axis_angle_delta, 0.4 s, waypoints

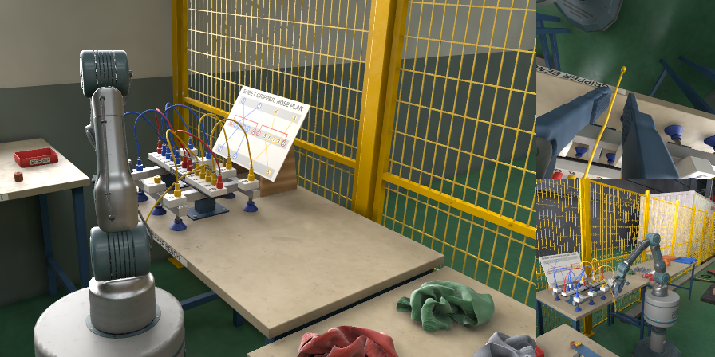R 157 466 926, 28 5 -96, -17 99 0, 24. Base. Camera -186 -1117 1599, 44 83 -34, 89 -45 4

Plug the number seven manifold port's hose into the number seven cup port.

position: -2.0 -0.7 -12.9; rotation: -0.09 0.99 -0.08 1.2
base: 0.0 0.0 0.0
